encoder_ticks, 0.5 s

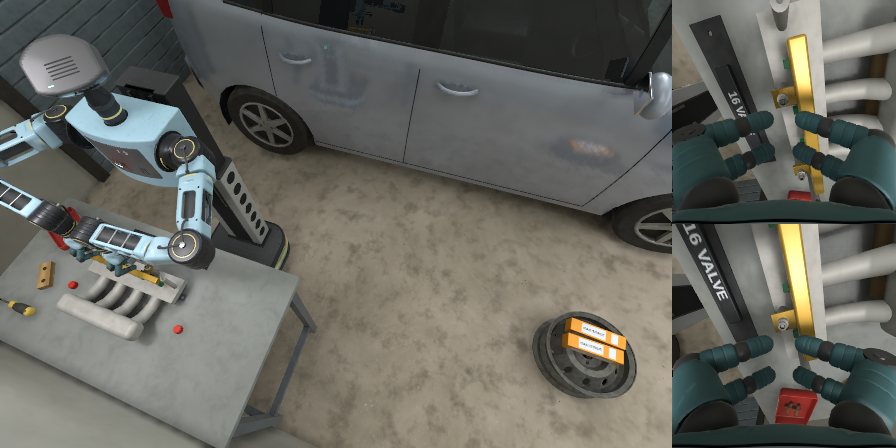R joints 96 40 -103 125 -92 80 -82, 358 -98 970, 0 0 -100, 97 -24 0, 18, tips 19 -17 109, 19 17 109, -19 16 109, -19 -16 109. L joints 79 32 -87 119 -99 92 73, 361 54 969, 0 0 -100, 97 -25 0, 18, tips 19 17 109, 19 -17 109, -19 -17 109, -19 17 109. Torso joints 741. Base. Camera 501 870 1950, -42 -21 -88, -33 94 -6
3136,2507,876,3469,1001,2957,1119,18,19,-17,109,19,17,109,-19,16,109,-19,-16,109,2950,2409,1057,3403,917,3095,2875,18,19,17,109,19,-17,109,-19,-17,109,-19,17,109,741,0,0,2048

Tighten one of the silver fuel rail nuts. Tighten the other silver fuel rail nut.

3141,2514,880,3468,1007,2961,962,18,19,-17,109,19,17,109,-19,17,109,-19,-17,109,2951,2398,1066,3394,920,3109,3028,18,19,18,109,19,-17,109,-19,-16,109,-19,17,109,741,0,0,2048
